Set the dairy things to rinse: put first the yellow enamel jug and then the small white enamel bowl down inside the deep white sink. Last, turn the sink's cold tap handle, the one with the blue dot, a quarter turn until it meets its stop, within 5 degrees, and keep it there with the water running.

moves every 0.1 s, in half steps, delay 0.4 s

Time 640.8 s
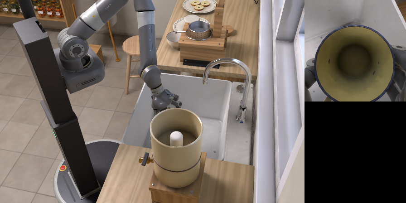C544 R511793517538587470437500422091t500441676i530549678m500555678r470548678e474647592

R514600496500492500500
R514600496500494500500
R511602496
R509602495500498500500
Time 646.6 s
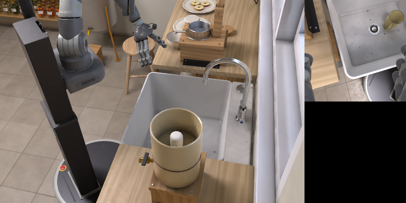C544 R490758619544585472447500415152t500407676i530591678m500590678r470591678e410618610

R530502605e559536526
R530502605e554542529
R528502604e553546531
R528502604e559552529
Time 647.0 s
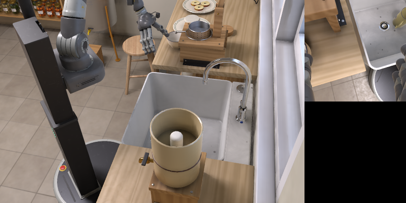C544 R495756643544585471446499416152t500407676i530591678m500590678r470591678e419622614

R528502601e564558527
R527502593e558560524
R521502572e544550519
R514500548e531538513
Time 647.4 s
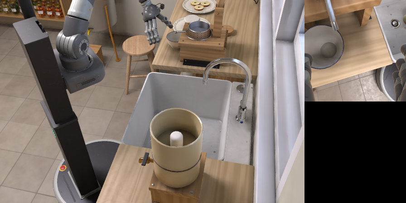C544 R501757666544585471446499416152t500407676i530591678m500590678r470591678e432632621

R506500524e516518506
R502500507
hold
hold
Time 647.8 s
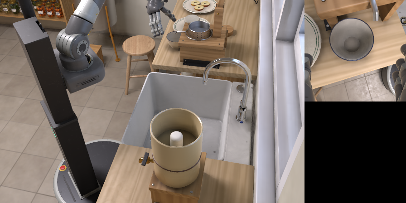C544 R507757685544585471446499416152t500407676i530591678m500590678r470591678e445645626

R513518490t500505500i500494501m500496500r500496500
R525536482t500512500i500487501m500488500r500488500
R535550474t500512500i500487500m500488500
R536556473t500506500i500498500m500498500r500497500
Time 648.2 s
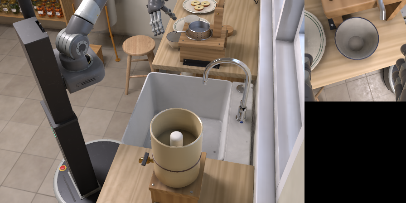C544 R507757687545585472446500416152t500407676i530591678m500590678r470591678e447647627

R536556473t500503501i500500501m500500501r500501500
R535552477t500498500i500498500m500497500r500498500
R528542482t500501499i500497499m500496499r500497499
R521532487t500503499i500498499m500497499r500497499
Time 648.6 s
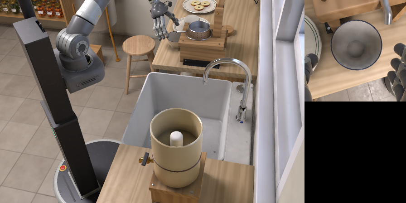C544 R513766682545585471446500416137t500419676i530578678m500579678r470579679e450650627

R511516493t500504501m500500501r500499500
Rt500512502i500495501m500495501r500495501
Rt500500501i500499500m500498500r500499500
Rt500504501i500496501m500496500r500496501
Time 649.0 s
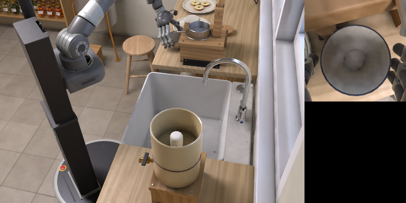C544 R520776678544585471446500416134t500419676i530577678m500577678r470578678e455656627

Rt500499498i500498499m500499499r500498499
Rt500508498i500489499m500491499r500490499
Rt500508498m500490499r500490499
Rt500509499i500488500m500489500r500489500
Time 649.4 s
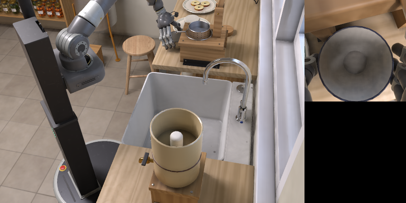C544 R521777677545585472447500415126t500424678i530575679m500574679r470575679e456657627

Rt500507499i500487500m500487500r500487500
Rt500506500i500487500m500487500r500487500
Rt500500501i500500501m500501500r500488500
Ri500498500m500498500r500499500
Rt500509501i500494500m500494500r500499500
